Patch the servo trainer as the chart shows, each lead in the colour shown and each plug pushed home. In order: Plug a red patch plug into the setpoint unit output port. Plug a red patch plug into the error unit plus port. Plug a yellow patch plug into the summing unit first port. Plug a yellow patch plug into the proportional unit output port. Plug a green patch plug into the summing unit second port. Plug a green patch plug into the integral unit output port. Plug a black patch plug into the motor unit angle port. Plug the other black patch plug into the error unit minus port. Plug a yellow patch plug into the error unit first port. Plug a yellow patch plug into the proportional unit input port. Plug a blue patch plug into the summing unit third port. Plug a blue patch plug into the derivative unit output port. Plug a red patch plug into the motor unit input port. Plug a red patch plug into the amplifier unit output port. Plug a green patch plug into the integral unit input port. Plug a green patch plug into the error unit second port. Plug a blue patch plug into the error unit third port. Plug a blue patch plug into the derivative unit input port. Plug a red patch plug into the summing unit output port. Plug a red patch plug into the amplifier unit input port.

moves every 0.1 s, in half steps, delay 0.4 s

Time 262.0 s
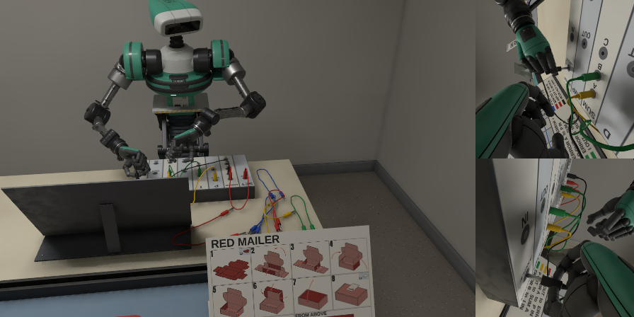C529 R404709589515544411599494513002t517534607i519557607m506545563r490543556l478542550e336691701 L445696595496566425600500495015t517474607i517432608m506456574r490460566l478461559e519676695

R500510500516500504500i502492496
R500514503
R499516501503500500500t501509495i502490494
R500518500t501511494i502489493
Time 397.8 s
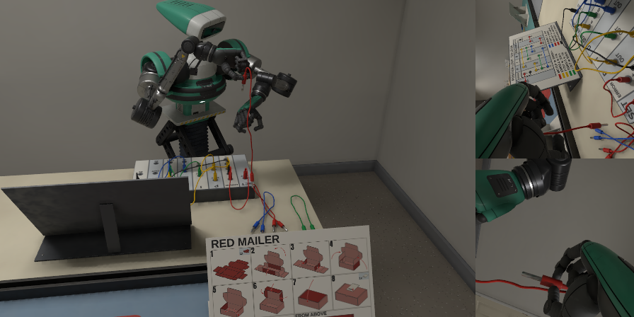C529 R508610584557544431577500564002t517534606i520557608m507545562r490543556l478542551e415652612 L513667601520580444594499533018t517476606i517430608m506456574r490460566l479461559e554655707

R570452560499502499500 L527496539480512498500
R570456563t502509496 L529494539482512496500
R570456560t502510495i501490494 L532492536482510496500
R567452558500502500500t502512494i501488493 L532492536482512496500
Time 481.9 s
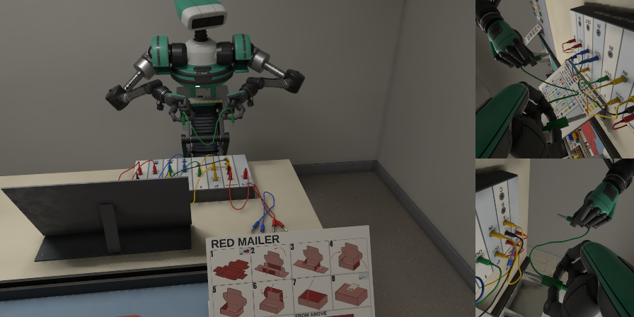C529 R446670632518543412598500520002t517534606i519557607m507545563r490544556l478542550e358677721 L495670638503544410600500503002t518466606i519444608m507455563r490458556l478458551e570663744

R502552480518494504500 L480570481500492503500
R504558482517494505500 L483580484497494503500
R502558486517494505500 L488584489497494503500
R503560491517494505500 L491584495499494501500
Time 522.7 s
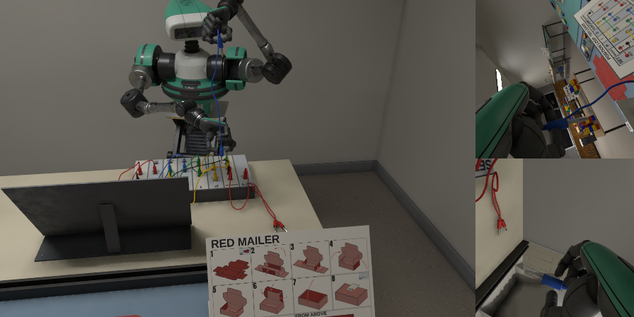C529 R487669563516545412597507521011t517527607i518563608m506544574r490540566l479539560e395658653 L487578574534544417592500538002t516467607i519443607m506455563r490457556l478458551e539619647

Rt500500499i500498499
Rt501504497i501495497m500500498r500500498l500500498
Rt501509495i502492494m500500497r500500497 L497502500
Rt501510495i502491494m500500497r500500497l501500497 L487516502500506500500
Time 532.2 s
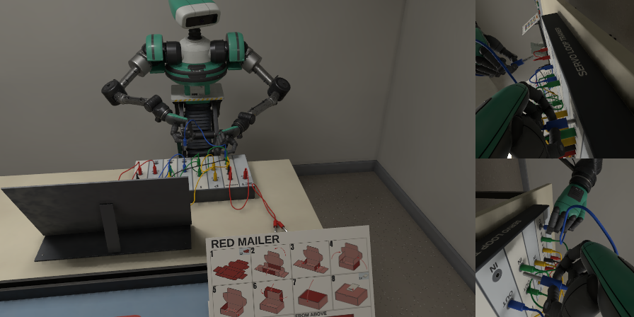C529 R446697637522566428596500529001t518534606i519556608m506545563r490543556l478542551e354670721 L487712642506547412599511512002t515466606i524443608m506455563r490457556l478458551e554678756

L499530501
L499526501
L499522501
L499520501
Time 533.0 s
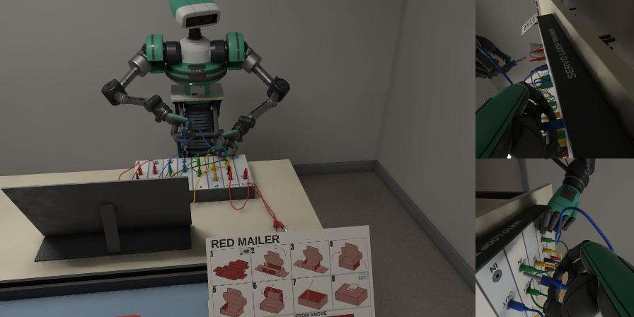C529 R446697637522566428596500529001t518534606i519556608m506545563r490543556l478542551e354670721 L488717643506547412599511512001t512465605i519443607m506455563r490457556l478458551e553679756

L499500501t509483492
hold
hold
hold
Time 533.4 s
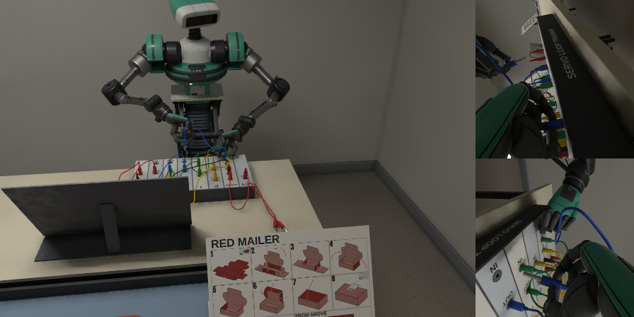C529 R446697637522566428596500529001t518534606i519556608m506545563r490543556l478542551e354670721 L488717643506548412599511512001t512465605i519443607m506455563r490457556l478458551e553678756

Lt506487494i503513493
Lt502495498i501505498
Lt500501500i500499500
Lt500501500
Lt501502500i500498499
L499502499t501503501i500498500
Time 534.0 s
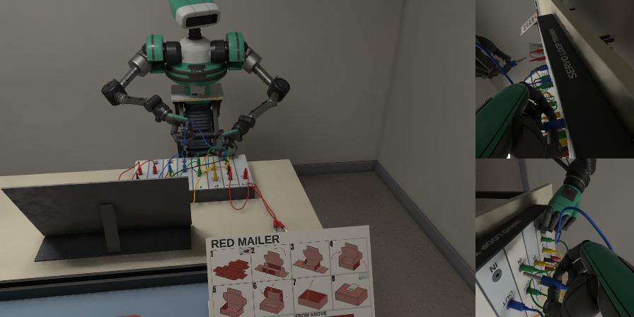C529 R446697637522566428596500529001t518534606i519556608m506545563r490543556l478542551e354670721 L488716643506548412599510512001t514465606i518443608m506455563r490457556l478458551e553678756

Lt501506501i499493500m500500502r500501501l500501501
Lt502509501i499492500m500501506r500500503
Lt503506501m500502507r500501505l501502505
Lt503501499m500501507r500501503l501501504
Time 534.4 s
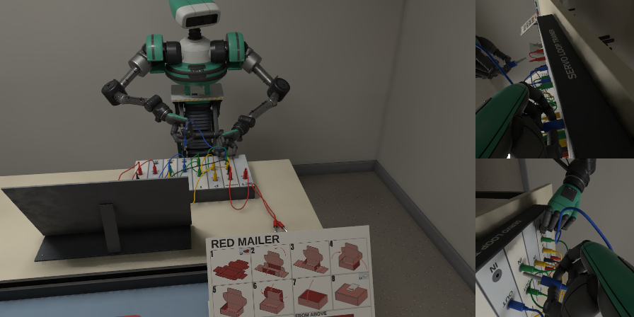C529 R446697637522566428596500529001t518534606i519556608m506545563r490543556l478542551e354670721 L488716643506548412599510512004t513467606i518441608m506455563r490457556l478458551e553679756

Lt502498499m500500505r500502506l501502504
Lm500499504l500501504
Lm500500503r500502503l500500504
L499496507m500500503r500500502l500500502
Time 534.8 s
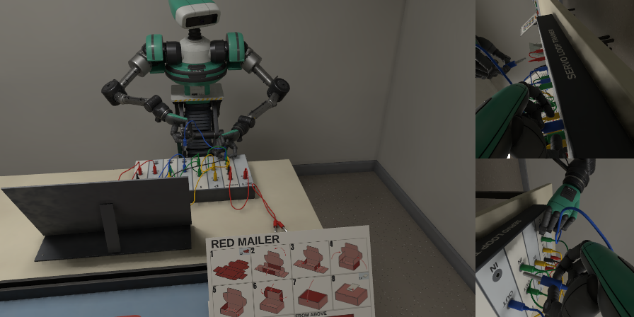C529 R446697637522566428596500529001t518534606i519556608m506545563r490543556l478542551e354670721 L487717643506548412599510512016t515475607i517433607m506457568r490457559l478460553e553679756

L499494516
L498488526l501500501
L495482531m500500499
L495470531501502499500m500500499
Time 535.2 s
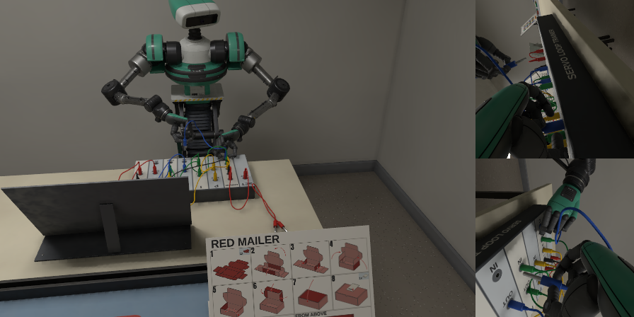C529 R446697637522566428596500529001t518534606i519556608m506545563r490543556l478542551e354670721 L487717643506548412599511512014t517474606i517433607m507457573r490460565l478461558e553679756

R500498500 L498458523506504497500
R496492499496504499500 L497442506510508495500
R494486497490508499500 L495430490515514492500e517444461
R491494497483512498500 L495432473521518492500
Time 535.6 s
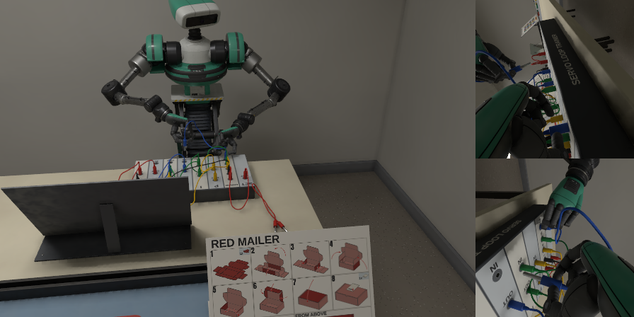C529 R446697637522566428596500529001t518534606i519556608m506545563r490543556l478542551e354670721 L487714648506548412599511512014t517473606i517432607m506457575r490459566l479461560e554681761

R491508497479516496500 L493448463522520491500
R494532497479516496500 L492470462520516491500
R497546497482514496500 L491488469515512495500
R500544500486510498500 L495498482
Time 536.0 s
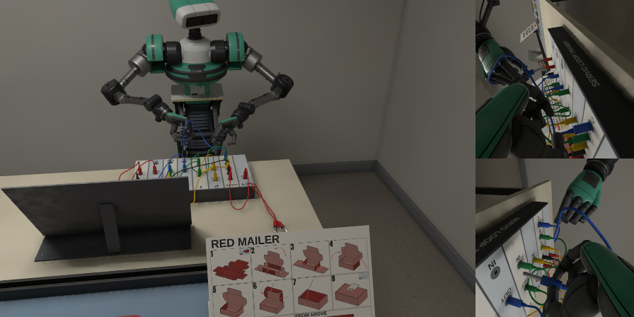C529 R445695636520563425596501526001t518534606i519556608m506545563r490543556l478542551e353670721 L486703650503553415600506507014t517473606i517432607m507457574r490459566l479461560e558673758

R500532503491506497500 L498498493503502500500
R500516503
hold
hold
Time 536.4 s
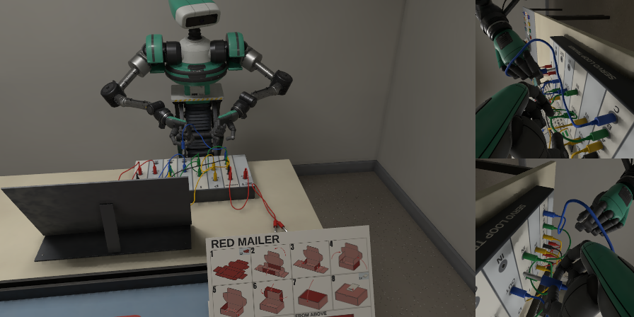C529 R443700635513551415599501516001t518534606i519556608m506545563r490543556l478542551e351675726 L485697642497565424600500496014t517473606i517432607m507457574r490459566l479461560e555666746

hold
hold
hold
R500500503
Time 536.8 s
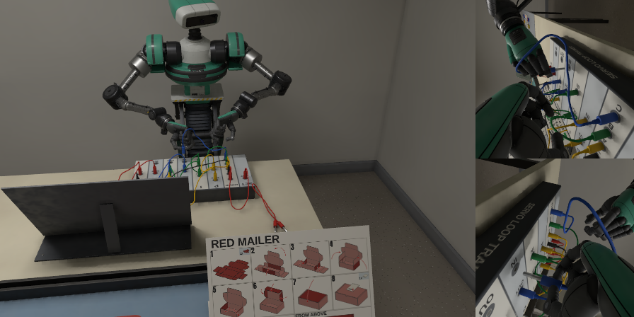C529 R443704635511548413599500513001t518534606i519556608m506545563r490543556l478542551e352678728 L484697642496566425600500495014t517473606i517432607m507457574r490459566l479461560e554666745

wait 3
R501506501497500500500
R500512503
R500514503497500500500
R500510500
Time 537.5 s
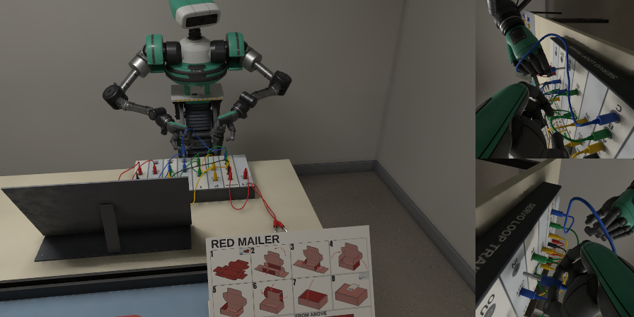C529 R443704636511548413599500513001t518534606i519556608m506545563r490543556l478542551e352679728 L484697642496566425600500495014t517473606i517432607m507457574r490459566l479461560e554666745

R500512500
R500512500
hold
hold
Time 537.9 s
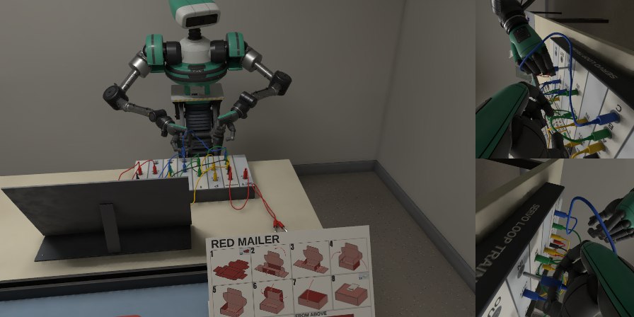C529 R444707636511546412599501513001t518534606i519556608m506545563r490543556l478542551e352680729 L484697642496566425600500495014t517473606i517432607m507457574r490459566l479461560e554666745

hold
R500504500t501516491i503483489
R500508500t502517490i504482488
R499510501t502518490
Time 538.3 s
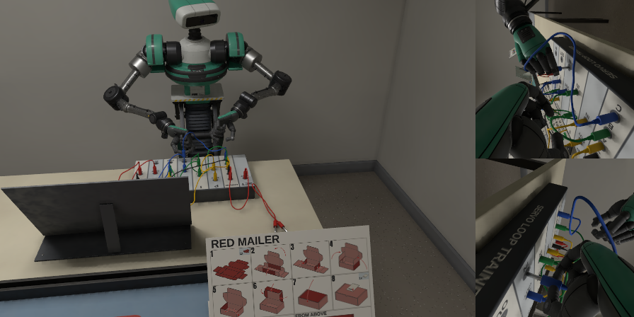C529 R444709636511546412599501513001t518534606i519556608m506545563r490543556l478542551e353680730 L484697642496566425600500495014t517473606i517432607m507457574r490459566l479461560e554666745

R499510501
R499514501
R500516500503500500500
R499520499
R499518499
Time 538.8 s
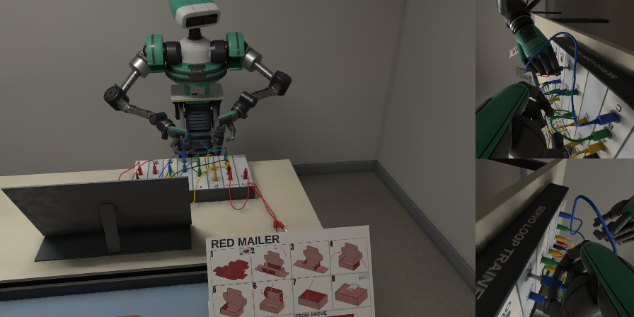C529 R444710636511546412599501513001t518534606i519556608m506545563r490543556l478542551e353681730 L484697642496566425600500495014t517473606i517432607m507457574r490459566l479461560e554666745

R499522501
R500526500
R499528499
R499528499
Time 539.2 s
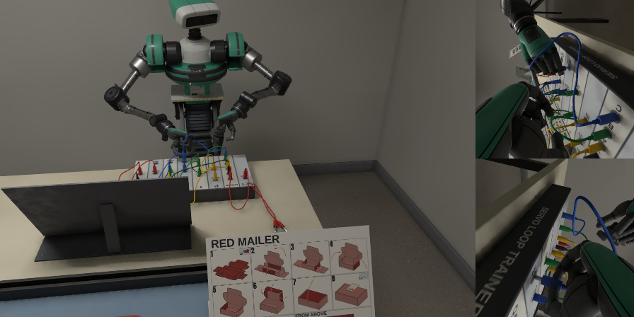C529 R444712636512546412599500513001t517534606i518556608m506545563r490543556l478542551e353681730 L484697642496566425600500495014t517473606i517432607m507457574r490459566l479461560e554666745

R499524499
R499524499
R499522499
R499524499
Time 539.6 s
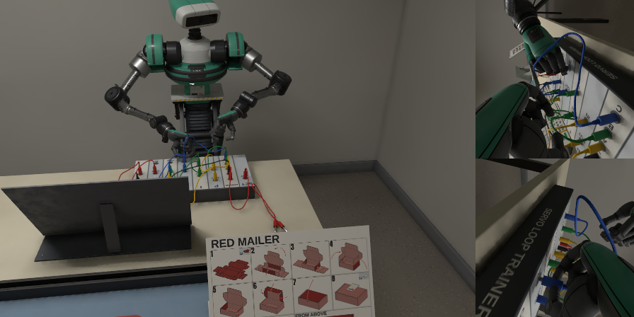C529 R444714636512546412599500513001t517534606i518556608m506545563r490543556l478542551e354682730 L484696642496566425600500495014t517473606i517432607m507457574r490459566l479461560e554666745

hold
R499522499
R499514499
R499506499
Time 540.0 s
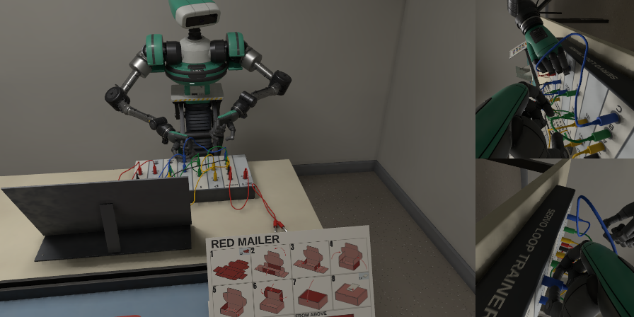C529 R444715636512546412599500513001t516534606i518556608m506545563r490543556l478542551e354682730 L484696642496566425600500495014t517473606i517432607m507457574r490459566l479461560e554666745

hold
hold
hold
Rt503516492i504484490m500500501r500500501
Rt502507497i502495495m500499505r500499502l501498502
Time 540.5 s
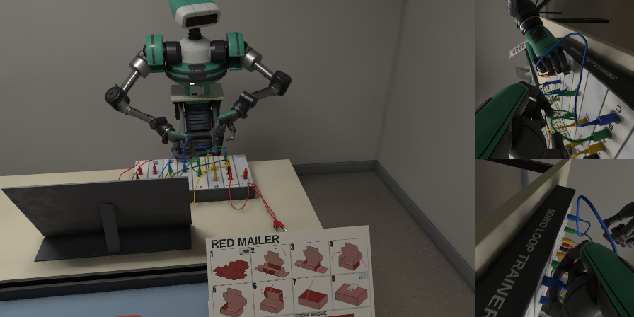C529 R444715636512547412599500513001t516534606i518556608m506545563r490543556l478542551e354682730 L484697642496566425600500495014t517473606i517432607m507457574r490459566l479461560e554666745

Rt501496500i499507499m500499509r500499505l501497505
Rt501494501i499511500m500499508r500498505l501498507
R500504500t501492502i498511501m500500506l500499506
Rt500494501i499506501r500500502l500500503
Rt500497500i500501500m500500503r500500502
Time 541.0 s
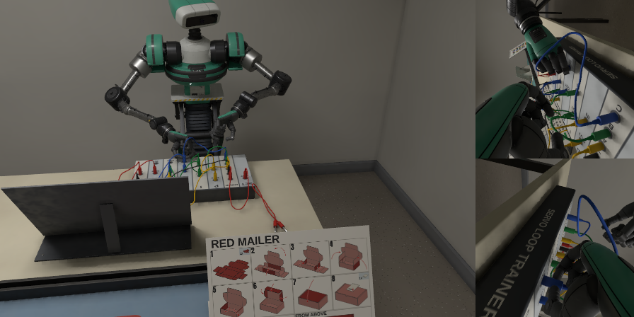C529 R444715636512547412599500513001t517534606i519557608m506544564r490543557l478541552e354682730 L484696642496566425600500495014t517473606i517432607m507457574r490459566l479461560e554666745

Rt500500499r500500502l500500501
Rr500500502
Rm499500501r500500502
R499500504
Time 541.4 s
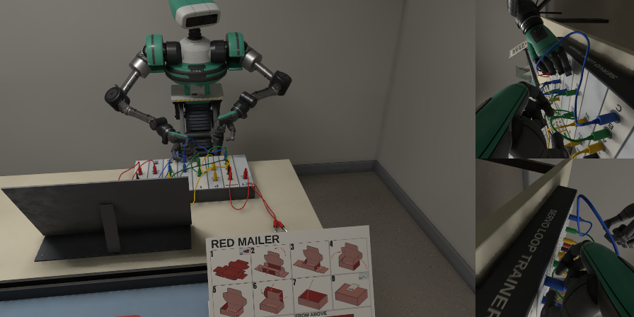C529 R444716636511547412599500513014t518526607i517568608m507544573r490541562l478539559e354682730 L484697642496566425600500495014t517473606i517432607m507457574r490459566l479461560e554666745

R497496511r500499501
R498492523r500499501
R497488533m500500499
R491488541
R483488544
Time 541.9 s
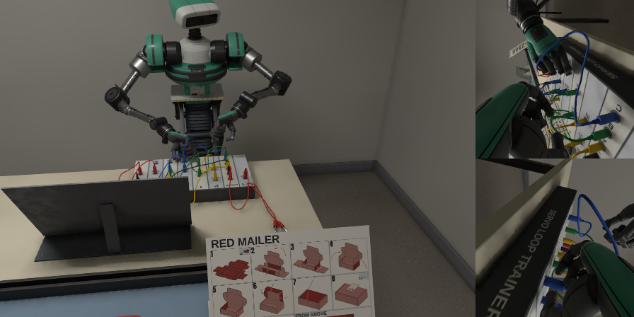C529 R443716637511547412599500513014t518526606i517568608m506543575r490541565l478539560e353682730 L484697642496566425600500495014t517473606i517432607m507457574r490459566l479461560e554666745

R473492546
R465496546
R459496546
R453490544
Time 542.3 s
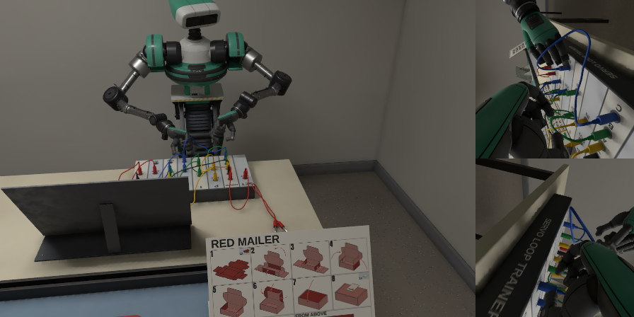C529 R442714644511547412599500513014t518527606i518568608m506543574r490540566l478539560e350683735 L484697642496566425600500495014t517473606i517432607m507457574r490459566l479461560e554666745

R449484540
R443476531
R447474524
R457478517
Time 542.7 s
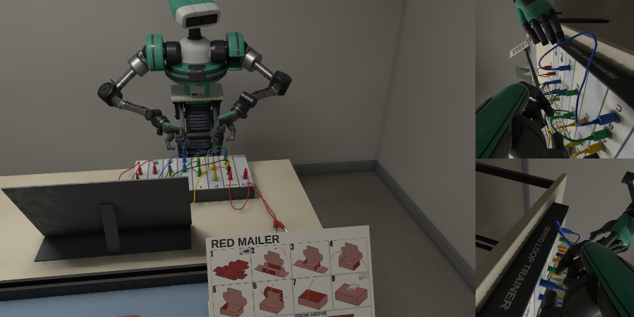C529 R433712655511547412599500513014t518527606i518568608m506543574r490540566l478539560e339679745 L484697642496566425600500495014t517473606i517432607m507457574r490459566l479461560e554666745

R473486511
hold
R497498500
hold
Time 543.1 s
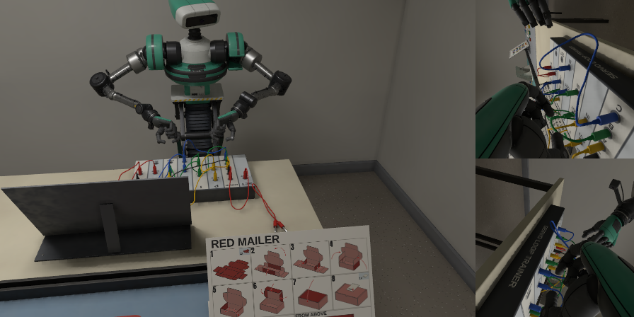C529 R423707660512547412599500513014t518527606i518568608m506543574r490540566l478539560e331670750 L484697642496566425600500495014t517473606i517432607m507457574r490459566l479461560e554666745

hold
hold
R500496500t499497500i499502500 L504496501503494500500
R499492499 L509492503504484501500
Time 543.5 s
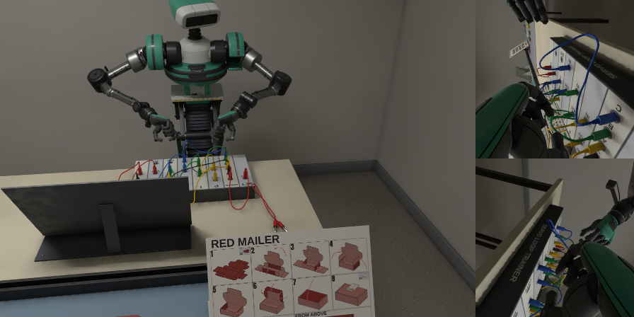C529 R420706661512547412599500513014t518527606i518568608m506543574r490540566l478539560e328665751 L484697642496566425600500495014t517473606i517432607m507457574r490459566l479461560e554666745

R497486497 L513486501507474501500
R497482497 L516482501510466501500
R497478497 L517480502511464500500
R499478499 L517482502510462501500
R497480497 L518482501510462504500
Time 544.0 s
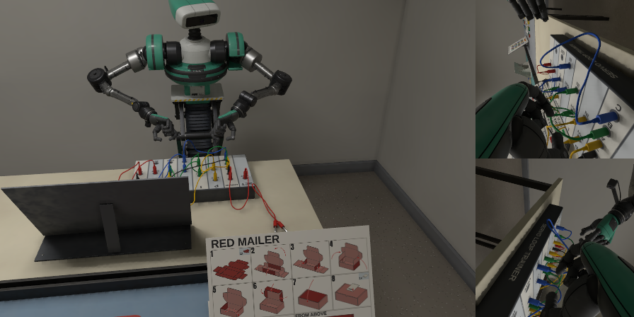C529 R420705661511547412599500513017t517524606i517569608m506543574r490540566l478539560e328665751 L485696642500567426600501500014t517473606i517432607m507457574r490459566l479461560e554666746

R498480496499502499500 L520482502511462505500
R498480496 L523482502511462505500
R497480497501502499500 L520482502510464504500
R496480496 L520484502510464504500
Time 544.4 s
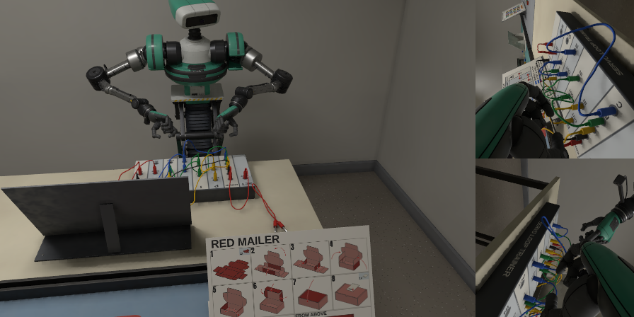C529 R420701660511547412599500513018t517524606i517570608m506543574r490540566l478539560e327662751 L490693642518572433597500526014t517473606i517432607m507457574r490459566l479461560e555664745

R497480494501502501500 L523484502509462505500
R497480494 L526486502509462508500
R496480496500502500500 L526486502509464508500
R494480495500504500500 L527486503507464507500
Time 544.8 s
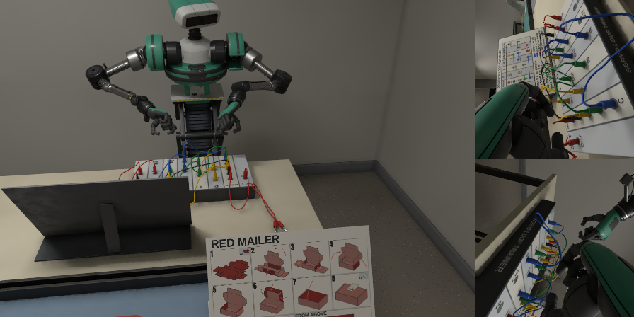C529 R419697659511547412599500512018t517524606i517570608m506543574r490540566l478539560e327660750 L495689643533579448584501554014t517473606i517432607m507457574r490459566l479461560e553664743

R494480495503504500500 L528484502507462507500
R497480494503504500500 L528486502506462508500
R496480493501504501500 L528488502506464508500
R496480493500504500500 L530488503506464508500e497490492
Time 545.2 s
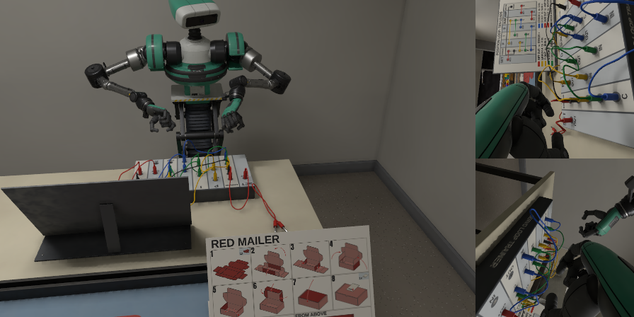C529 R418693658509547412599500511018t517524606i517570608m506543574r490540566l478539560e326658750 L500686644540583461569501572014t517473606i517432607m507457574r490459566l479461560e552663742

R494480495501504499500 L531486505506464511500
R494482495503504500500 L533488503505462510500
R496480493501504501500 L533488503505462510500
R494480492501504501500 L534488502502464510500
